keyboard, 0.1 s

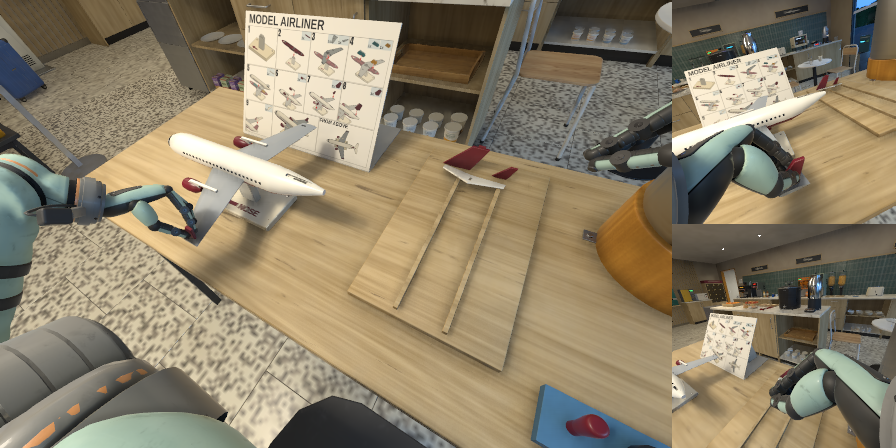R 227 196 212, -69 67 27, 36 0 93, 0, tips 11 34 103, 18 40 105, 3 41 105. L -281 343 280, 45 86 -23, -45 0 -90, 0, tips 14 -32 104, 19 -42 105, 3 -44 105. Base. Head 32 42. Camera 472, -9 78 62, 99 11 0

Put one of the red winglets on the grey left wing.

-
